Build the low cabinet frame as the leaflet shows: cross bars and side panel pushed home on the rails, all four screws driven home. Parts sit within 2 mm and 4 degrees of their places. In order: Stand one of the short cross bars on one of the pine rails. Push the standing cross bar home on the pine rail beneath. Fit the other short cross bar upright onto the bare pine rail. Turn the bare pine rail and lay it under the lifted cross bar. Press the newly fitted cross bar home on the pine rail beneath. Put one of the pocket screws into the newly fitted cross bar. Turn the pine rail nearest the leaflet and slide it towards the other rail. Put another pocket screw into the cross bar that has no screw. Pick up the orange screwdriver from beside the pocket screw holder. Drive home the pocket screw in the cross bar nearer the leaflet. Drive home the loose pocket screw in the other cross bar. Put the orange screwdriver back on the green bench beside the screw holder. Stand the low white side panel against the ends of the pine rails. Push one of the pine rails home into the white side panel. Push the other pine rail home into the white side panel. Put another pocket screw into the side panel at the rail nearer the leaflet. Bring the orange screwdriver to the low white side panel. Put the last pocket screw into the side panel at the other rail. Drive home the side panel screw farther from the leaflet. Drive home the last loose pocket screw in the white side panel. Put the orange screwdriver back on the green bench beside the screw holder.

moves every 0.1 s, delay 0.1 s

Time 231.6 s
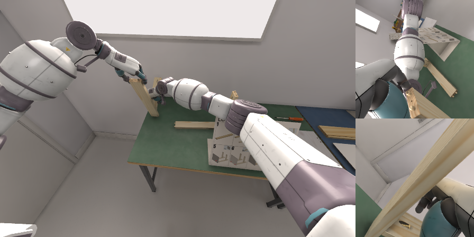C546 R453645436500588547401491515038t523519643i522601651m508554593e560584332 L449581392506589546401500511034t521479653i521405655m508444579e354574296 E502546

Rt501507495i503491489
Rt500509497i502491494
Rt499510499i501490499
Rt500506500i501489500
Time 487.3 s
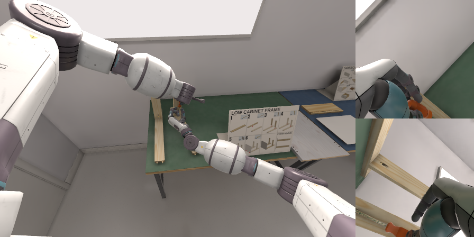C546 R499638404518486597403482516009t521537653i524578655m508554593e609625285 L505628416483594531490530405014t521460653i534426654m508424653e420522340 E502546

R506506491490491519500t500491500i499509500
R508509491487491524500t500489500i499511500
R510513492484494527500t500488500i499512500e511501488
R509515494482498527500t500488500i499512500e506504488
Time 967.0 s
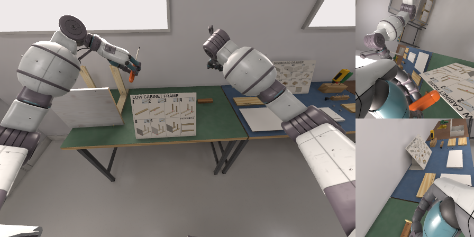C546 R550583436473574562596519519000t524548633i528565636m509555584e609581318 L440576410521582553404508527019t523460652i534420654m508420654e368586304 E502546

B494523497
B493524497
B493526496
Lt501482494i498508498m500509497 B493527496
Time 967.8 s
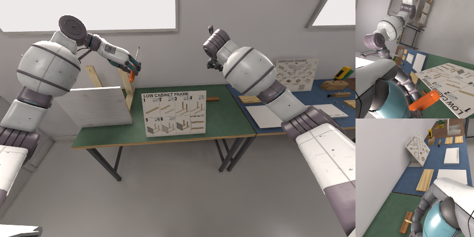C546 R550583436473574562596519519000t524548633i528565636m509555584e610581318 L440576410521582553404508527020t523460652i533420654m509420654e368586304 E502546

B491533495
B491535495
B490536495
B490537495
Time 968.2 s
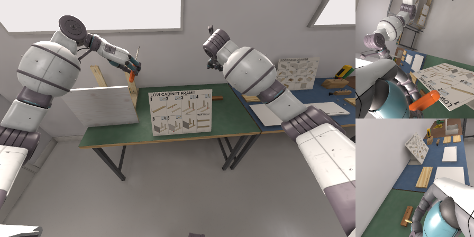C546 R550583436473574562596519519000t524548633i528565636m509555584e610581318 L440576410521582553404508527020t523460652i533420654m509420654e368586304 E502546

B490538495
B490539495
B490539495
B490540495
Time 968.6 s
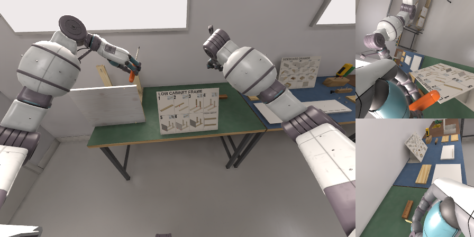C546 R550583436473574562596519519000t524548633i528565636m509555584e610581318 L440576410522582553404508527020t523460652i533420654m509420654e369586304 E502546

B489541495
B489542494
B489542494
B489543494
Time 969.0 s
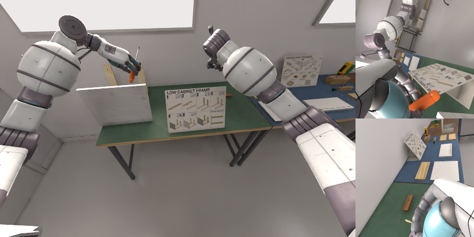C546 R550583436473574562596519519000t524548633i528565636m509555584e610581318 L440576410522582553404508527020t523460652i533420654m509420654e369586304 E502546

B489543495
B489544494
B488544494
B488544494
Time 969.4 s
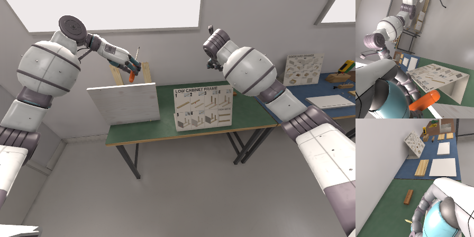C546 R550583436473574562596519519000t524548633i528565636m509555584e610581318 L440576410522582553404508527020t523460652i533420654m509420654e369586304 E502546

B488544494
B489545494
B488545494
B488545494
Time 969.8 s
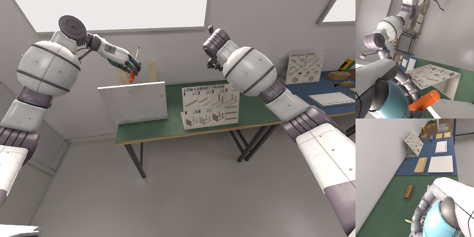C546 R550583436473574562596519519000t524548633i528565636m509555584e610581319 L440576410522582553404508527020t523460652i533420654m509420654e369586304 E502546

B488544494
B489544494
B489544494
B489544494
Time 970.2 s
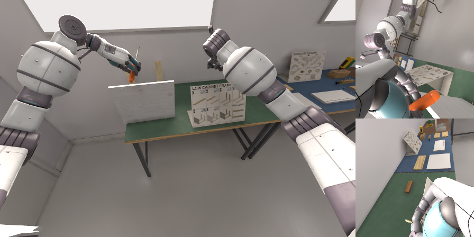C546 R550582436473574562596519519000t524548633i528565636m509555584e610581319 L440576410522582553404508527020t523460652i533420654m509420654e369586304 E502546

B488544494
B488544495
B489543495
B489542495
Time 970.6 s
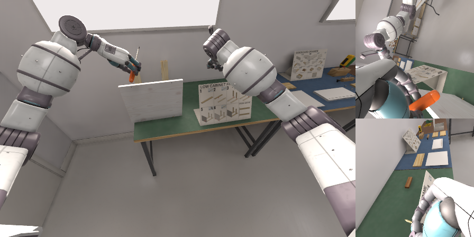C546 R550583436473574562596519519000t524548633i528565636m509555584e610581318 L440576410522582553404508527020t523460652i533420654m509420654e369586304 E502546

B489542494
B489541494
B490541494
B490540495
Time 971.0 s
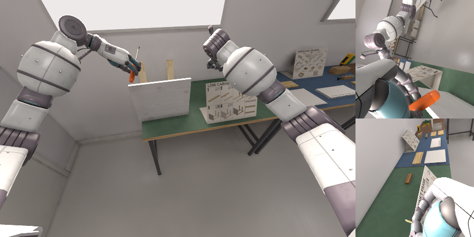C546 R551583436473574562596519519000t524548633i528565636m509555584e610581318 L440576410522582553404508527020t523460652i533420654m509420654e369586304 E502546

B490539495
B490538495
B490537495
B490536495
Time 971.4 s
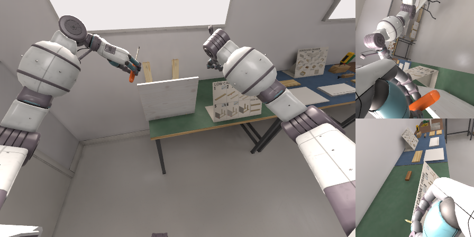C546 R550583436473574562596519519000t524548633i528565636m509555584e610581318 L440576410522582553404508527020t523460652i533420654m509420654e369586304 E502546

B491534495
B491533496
B492533496
B492532496
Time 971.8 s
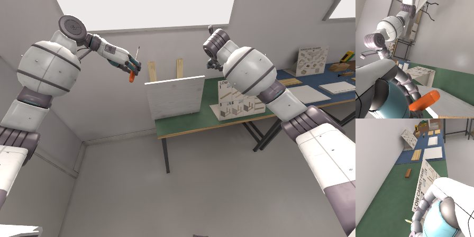C546 R550583436473574562596519519000t524548633i528565636m509555584e610581318 L440576410522582553404508527020t523460652i533420654m509420654e369586304 E502546

B492530496
B492529496
B493527496
B493526496
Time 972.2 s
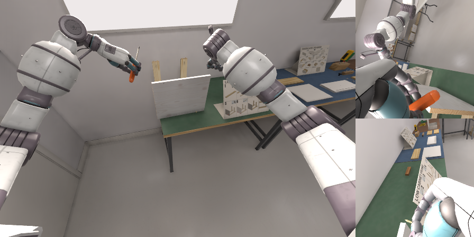C546 R550583436473574562596519519000t524548633i528565636m509555584e610581318 L440576410522582553404508527020t523460652i533420654m509420654e369586304 E502546

B493524497
B494523497
B495522497
B495521497
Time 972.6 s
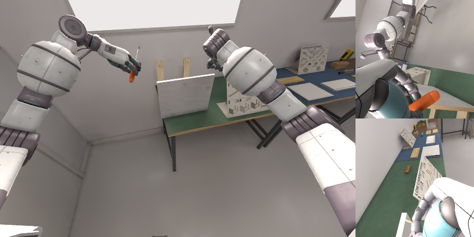C546 R551583436473574562596519519000t524548633i528565636m509555584e609581318 L440576410522582553404508527020t523460652i533420654m509420654e368586304 E502546

B495519498
B495517498
B496515498
B496513498
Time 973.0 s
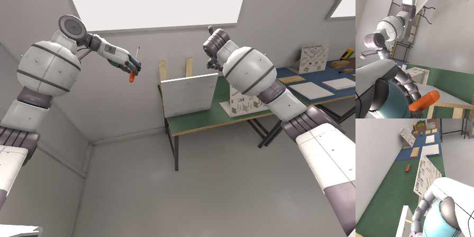C546 R551583436473574562596519519000t524548633i528565636m509555584e609581318 L440576410522582553404508527020t523460652i533420654m509420654e368586304 E502546

B497512498
B497510499
B498509499
B498507499
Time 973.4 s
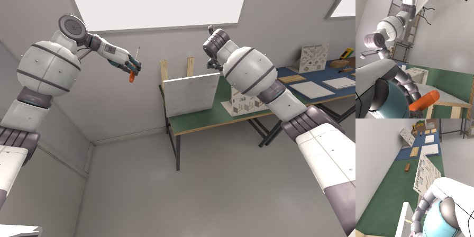C546 R551583436473574562596519519000t524548633i528565636m509555584e609581318 L440576410522582553404508527020t523460652i533420654m509420654e368586304 E502546

B499505499
B499503500
Lt500482494m500509496
hold
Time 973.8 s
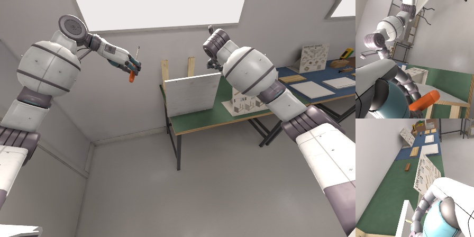C546 R551583436473574562596519519000t524548633i528565636m509555584e609581318 L440576410522582553404508527020t523460652i533420654m509420654e367586304 E502546

hold
R494510499 L502510502501498502500
R487522498499500500500 L504522504501496503500
R478538496497500500500 L507537507502494505500
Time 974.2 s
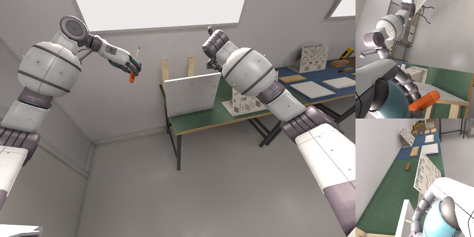C546 R549585436473574562596519519000t524548633i528565636m509555584e608582318 L440578411519582554404506526019t523460652i533420654m509420654e367586304 E502546

R474543496497500500500e486518500 L508542510504493506500
R471548496497500500500e483518500 L509546511505494507500
R472548495496500499500e482518500 L509548510506496507500
R472548494496500499500e479519501 L510547509507497506500
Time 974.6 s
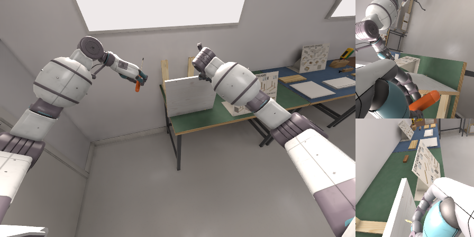C546 R539603435473576559596520518000t524548633i528565636m509555584e602589318 L443596415508581559402497518019t523460652i533420654m509420654e368592301 E502546

R472549494496500499500e479519500 L510549509508498505500
R471549495496500500500e477519500 L510548510509499504500
R471548495496500500500e476518500 L510548510509500503500
R472549495495500500500e476518499 L511549509510500502500
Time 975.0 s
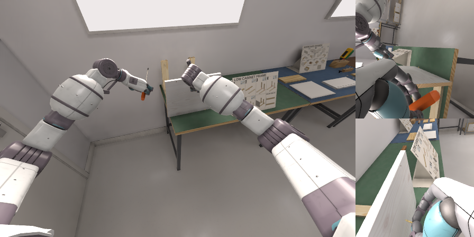C546 R527623432474580554596520517000t524548633i528565636m509555584e594597318 L447615419501574567402488514019t523460652i533420654m509420654e370600297 E502546

R472550494495500500500e476518499 L511549508511501501500
R473548494496500500500e476517498 L512549507512501500500
R472548493496499501500e476517497 L513549507512501499500
R472549494496499501500e475517496 L513550506513501498500
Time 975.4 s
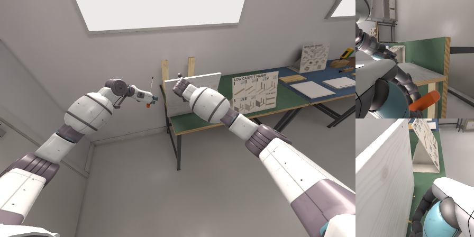C546 R516643430474583549596521516000t524548633i528565636m509555584e584604317 L451634423501564577402485514019t523460652i533420654m509420654e373610291 E502546

R473549494496499501500e475516496 L513549506514501497500
R473550494496498502500e474515496 L515550504515500496500
R475547494496498502500e475514496 L515549503516500496500
R479540494496499502500t500503499i500497498e478511496 L517549501516499496500
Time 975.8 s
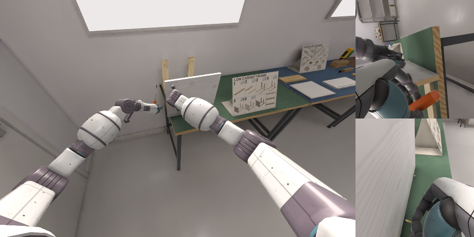C546 R505663428471585543596524516000t524548633i528565636m509555584e574610316 L457653426504549587401488512019t523460652i533420654m509420654e379622284 E502546

R484533495i501496498m500500499e482509497 L518549500516498495500
R490526500499500501500m500500498 L517541500514497496500
R496525503i501497498 L512531499511497497500
R499521504 L507517499507498499500
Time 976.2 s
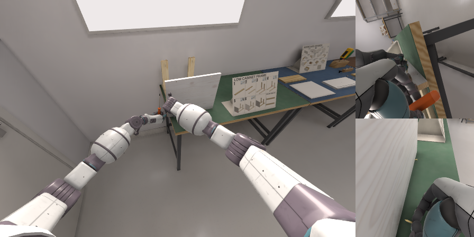C546 R499676427469586540595526516000t524548633i528565636m509555583e565614315 L464670426504530595401491507019t523460652i533420654m509420654e388633277 E502546

R499514503
R499506502
Rt500502499m500500501
Rm500500502
